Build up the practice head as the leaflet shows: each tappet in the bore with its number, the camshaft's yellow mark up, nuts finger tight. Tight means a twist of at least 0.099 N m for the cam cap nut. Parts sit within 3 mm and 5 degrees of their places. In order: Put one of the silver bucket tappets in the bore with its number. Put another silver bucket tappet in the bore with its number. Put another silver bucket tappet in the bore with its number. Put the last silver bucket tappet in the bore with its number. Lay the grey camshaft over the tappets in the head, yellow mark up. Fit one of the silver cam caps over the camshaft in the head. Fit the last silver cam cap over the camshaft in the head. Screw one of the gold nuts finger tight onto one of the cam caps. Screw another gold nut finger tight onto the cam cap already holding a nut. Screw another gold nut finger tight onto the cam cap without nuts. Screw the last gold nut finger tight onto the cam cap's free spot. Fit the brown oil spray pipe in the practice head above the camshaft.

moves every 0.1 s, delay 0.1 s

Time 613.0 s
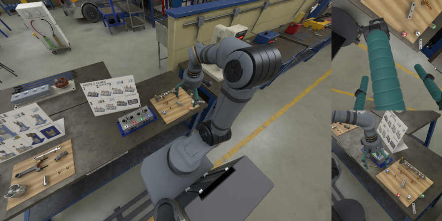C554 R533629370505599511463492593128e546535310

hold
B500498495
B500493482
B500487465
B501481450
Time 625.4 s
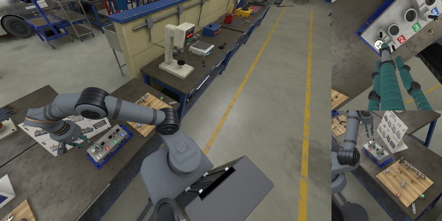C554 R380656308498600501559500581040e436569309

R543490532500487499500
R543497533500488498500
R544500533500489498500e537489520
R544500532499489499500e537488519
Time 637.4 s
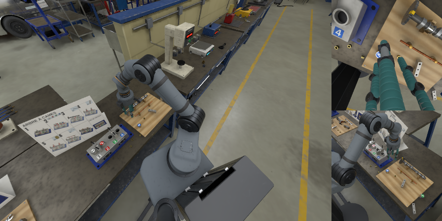C554 R431668371489599497443496582050e480561347

R535504542500496502500
R535504541500496502500
R536503542500495502500
R535503542500495502500
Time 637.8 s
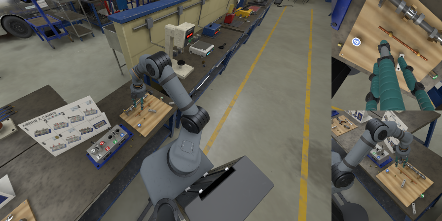C554 R447670389487599495437495578050e490563357

R535504542501495502500
R536504542501496502500
R535503541500496502500
R535504542500495502500
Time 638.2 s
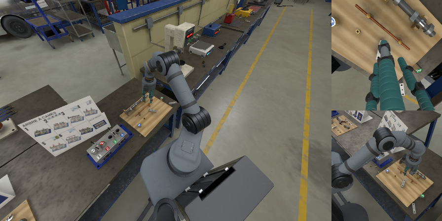C554 R463671407484599494432493573050e500568368

R534504542501495502500
R534504541501496503500
R534505541501495503500
R533509540501494503500
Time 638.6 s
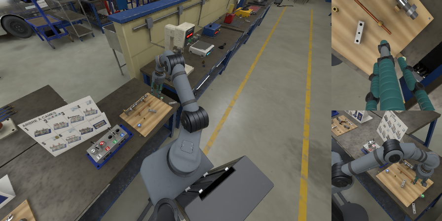C554 R478672425481598493427491568050e508577379

R526523533
R517535523
R508535512
R502528504
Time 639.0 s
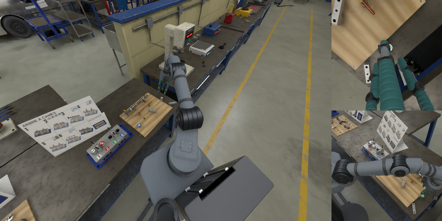C554 R490681438478597491424489564050e513595388

R499518501
R499510501
R499504501501500500500
hold
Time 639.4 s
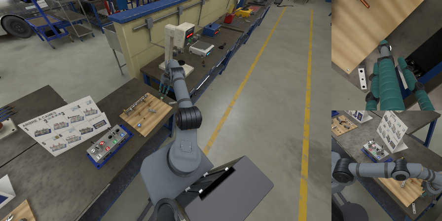C554 R490690440479597492424489564050e513601390

hold
hold
R499509499500499502500
R498519498500499504500
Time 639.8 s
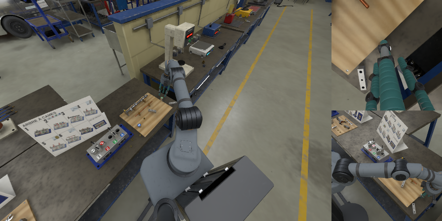C554 R490690440479597493424488563050e513601390

R498521498500499504500
R498517499
R496515498
R496513499500500500470
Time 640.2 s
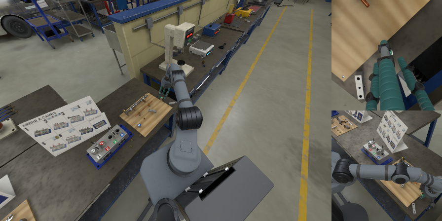C554 R489697439475596492423485562050e514606390

R497507500500501500500
R500503500500502500500
R500500500500502500500e503502498
R500500500e502503499
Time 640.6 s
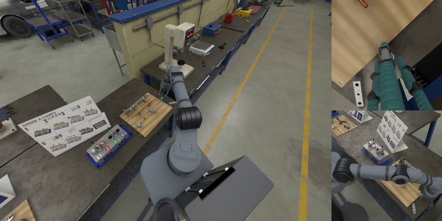C554 R488702438474596492424485563038e514609390

hold
hold
hold
hold
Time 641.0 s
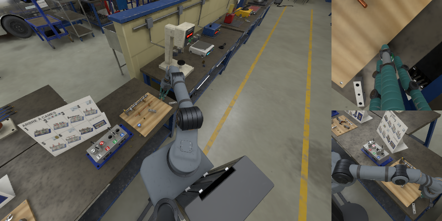C554 R488702439474596492425485564030e514609390

R500488500
R500475500
R499462498
R496454494
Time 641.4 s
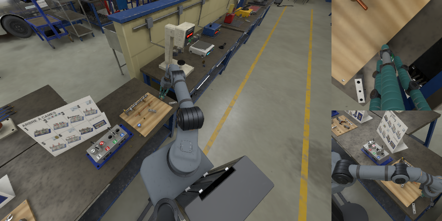C554 R488696439474596493425485564030e515604389

R490453487
R483458479499499500500
R475469470501496499500
R470479463504493498500
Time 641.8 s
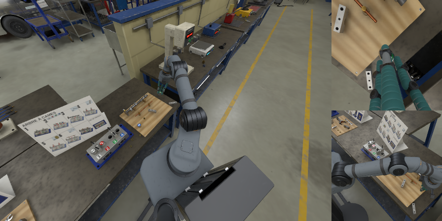C554 R484677434474596493425484564030e514586384

R467487460504493498500
R467490460503494499500
R467492460502495499500
R467493460503495499500e484483473
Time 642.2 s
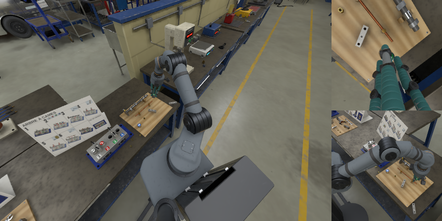C554 R470670417477597497419482555030e507571372

R467492460503494498500e483486473
R466492459503494498500
R466492460503495499500
R466492460502495499500
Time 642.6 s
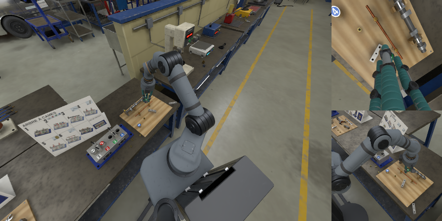C554 R455667400480598501414482548030e500564360

R467492460502494498500
R466492460503494498500
R466492460503495498500
R466492460503495498500
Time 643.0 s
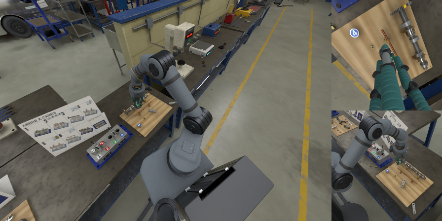C554 R442665385481598503411482541030e491558349

R467493460503494498500
R467493460503494498500
R467492460503495498500
R466492461503495498500e478503478
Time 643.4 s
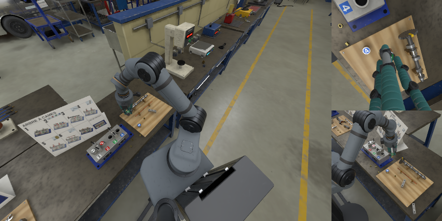C554 R426661365484598507407483531030e481556339

R466492460503495498500
R467492460503495498500
R466493460503494498500
R466495460503494498500
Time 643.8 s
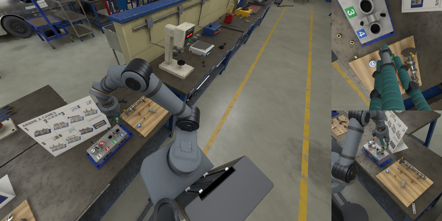C554 R411657348487599511404485524030e471556329

R468505462503495498500
R472517467503495499500
R481532478502497499500
R490541489
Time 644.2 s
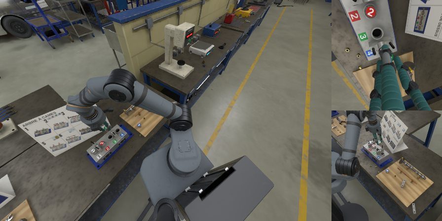C554 R399658333489598514402487516030e457561320

R497537497
R500527500
R502515501
R501508500
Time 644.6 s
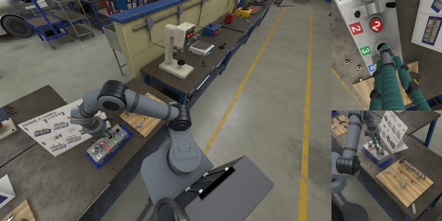C554 R394675329490598515402488514030e451569317

R500503500
R500501500
hold
hold
R500503500502500501500
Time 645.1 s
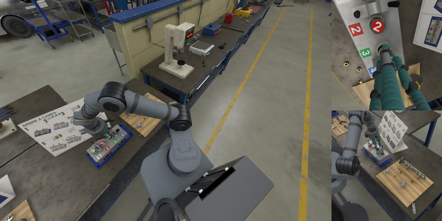C554 R395677329489598515402487514030e450570318

R500507500504500502500
R501508500504500502500
R501507500
R500508500
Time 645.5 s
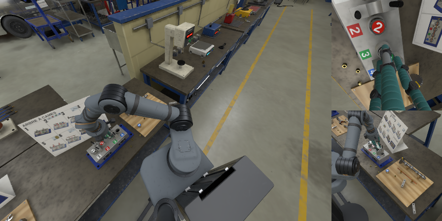C554 R395679329488598518402485514030e451572316

R500510500
R500508500
R500504500e500505501
Re501504500
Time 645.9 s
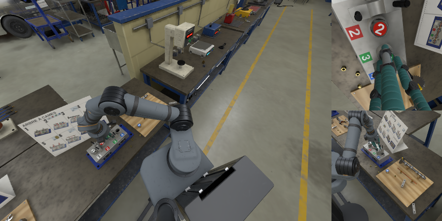C554 R395683329487597519402484514030e450574316

hold
hold
hold
R500500500500499499510
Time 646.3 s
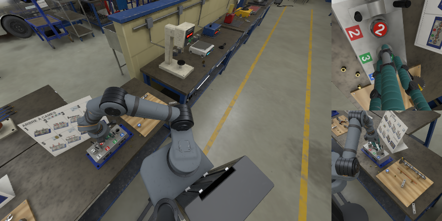C554 R395683329487597519402485514030e450575316

R500500500500498499507
hold
hold
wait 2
R501489499
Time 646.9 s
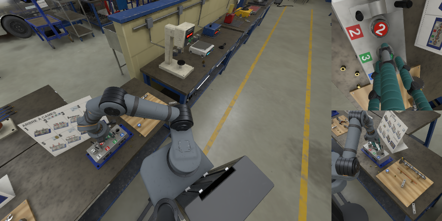C554 R395683329488597519402485512037e449575316

R501475499
R503462499
R505455500500500500513
R512457505
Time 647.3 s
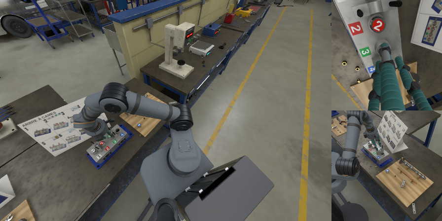C554 R395673328487597519402485512037e453568316

R518464511499504500500
R524476516496514500500
R527486519493524500500
R532494524492528500500
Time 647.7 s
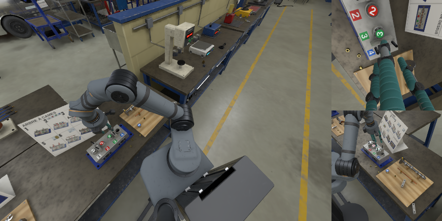C554 R401659331487597518403484517050e463557319

R538498528492529499500
R542499531493529499500e527496521
R542500531493528499500e528497520
R539503529493529498500
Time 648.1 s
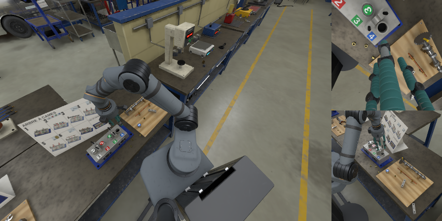C554 R418656344494599510421489561050e473554327

R535507526494529497500
R529513522495526497500
R525519518496521498500
R521531515498512499500
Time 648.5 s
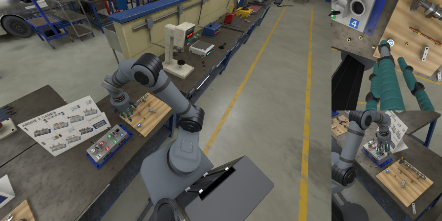C554 R434659355499600502453498588050e481554335

R517542513500504499500
R509548507
R503546503e489528508
R501537500
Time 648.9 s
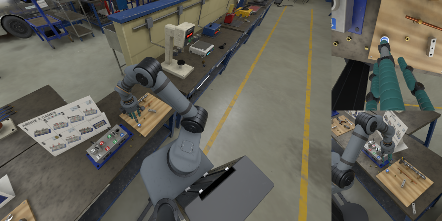C554 R441673360501600500463500593050e479562341

R500525500
R499515500
R499509500
hold
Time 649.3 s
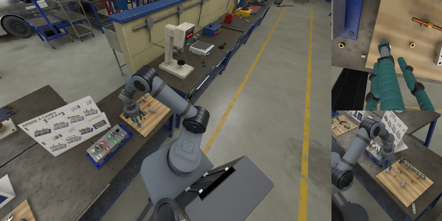C554 R441688361501600500463500593050e475571343

hold
hold
hold
R500509500500499501500
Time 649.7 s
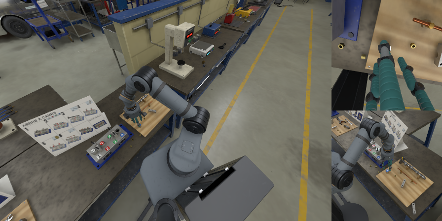C554 R441689361501600500463500593050e475571343

R500518499500498501500
R500520499
R499517500
R500514500500500501500
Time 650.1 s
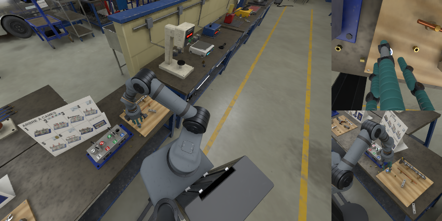C554 R441694360500600500461500592050e473575344

R500511500500500501470
R500507500500501500500
R499503500500502500500
hold
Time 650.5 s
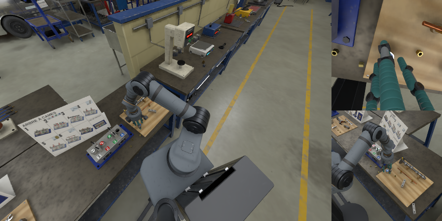C554 R441700360499600500462500592049e472579345

hold
hold
hold
hold
